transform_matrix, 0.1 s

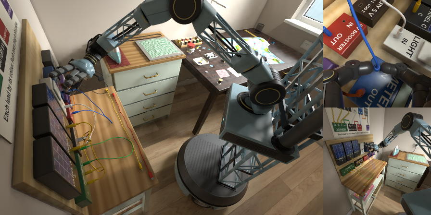R 872 371 999, 2 94 -35, -40 33 86, 12, tips 0 -19 158, 30 125 157, 0 16 160, -30 126 156. Base. Camera 335 703 1519, 18 -64 -75, -92 -37 10
matrix: -0.918 -0.395 0.021 0.872 -0.119 0.326 0.938 0.371 -0.378 0.859 -0.346 0.999; gripper: 0.012; thumb: 0.000 -0.019 0.158; index: 0.030 0.125 0.157; middle: 0.000 0.016 0.160; ring: -0.030 0.126 0.156
base: 0.000 0.000 0.000

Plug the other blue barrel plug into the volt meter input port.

matrix: -0.918 -0.395 0.022 0.871 -0.118 0.326 0.938 0.372 -0.378 0.859 -0.346 1.000; gripper: 0.024; thumb: 0.000 -0.024 0.158; middle: 0.000 0.024 0.160; ring: -0.030 0.125 0.157
